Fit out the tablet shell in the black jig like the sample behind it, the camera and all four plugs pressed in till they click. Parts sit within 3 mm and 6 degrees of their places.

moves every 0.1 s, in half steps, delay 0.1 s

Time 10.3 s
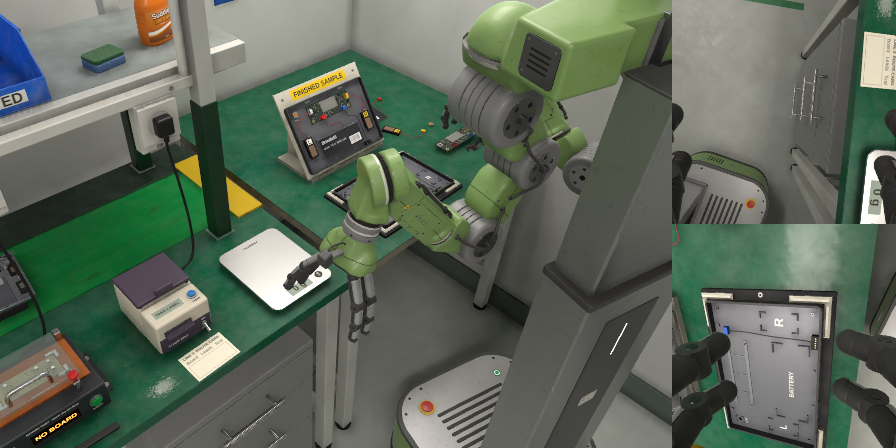C541 R580705575477595521567531432068t518458644i518541644m482541644r482459644e641690520 L499695421468593479425489565126t518574647i518426647m482426647r482574647e565689465

hold
R503516518497500499500
R508534537494500495500
R512552557493500492500
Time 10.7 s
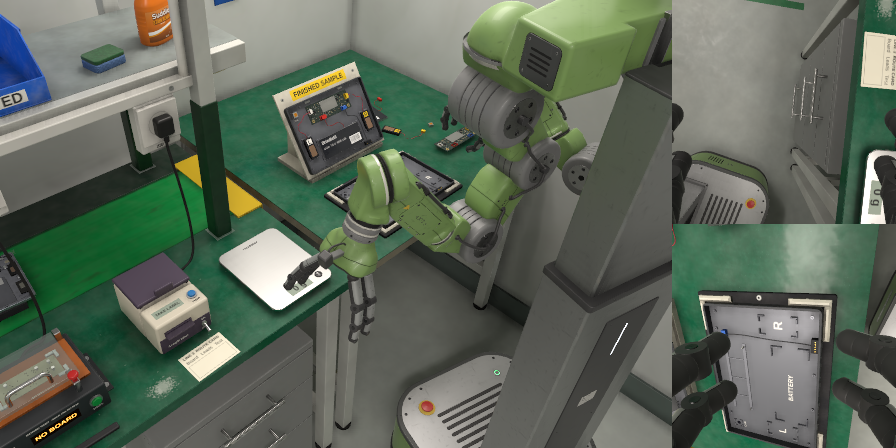C541 R581708579478596519567529432068t518458644i518541644m482542644r482459644e640690521 L499695421468593479425489565126t518574647i518426647m482426647r482574647e565689465

R513566569493502490500
R514574579491502490500
R516574583491500490500
R519566586493500490500
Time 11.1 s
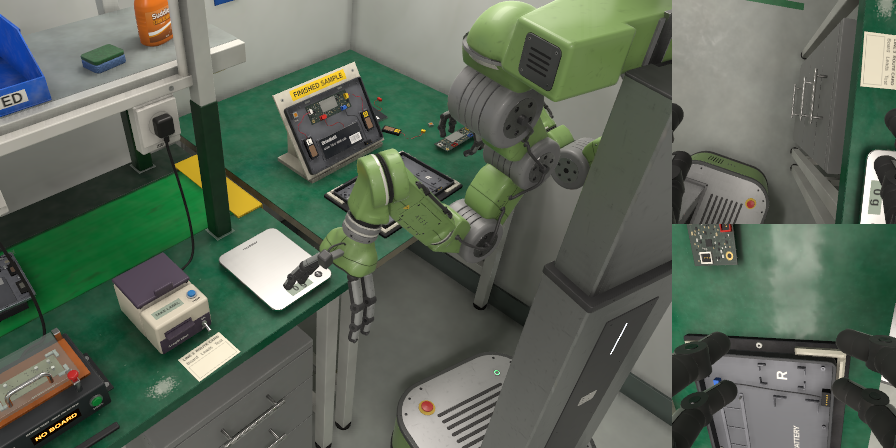C541 R584724595486598512569518430068t518458644i518542644m482542644r482459644e636692531 L499695421468593479425489565126t518574647i518426647m482426647r482574647e565689465

R519556593493502490500
R519540601493502490500
R520526605492500488500
R522514602493500490500
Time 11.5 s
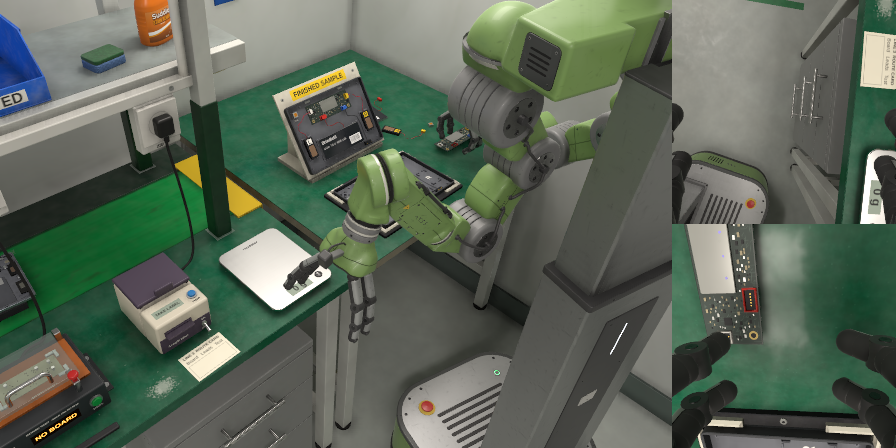C541 R588733615494600505569507428068t518458644i518542644m482542644r482459644e629687547 L499695421468593479425489565126t518574647i518426647m482426647r482574647e565689465

R520508597493502492500
R514504573496502493500
R511500547498500494500
R505498524
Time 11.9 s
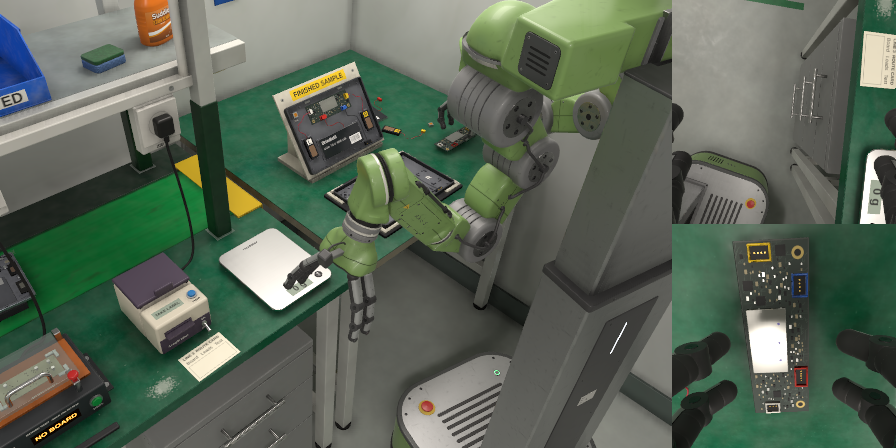C541 R591735631500600499569499428068t518458644i518542644m482542644r482458644e625678563 L499695421468593479425489565126t518574647i518426647m482426647r482574647e565689465

hold
hold
hold
hold
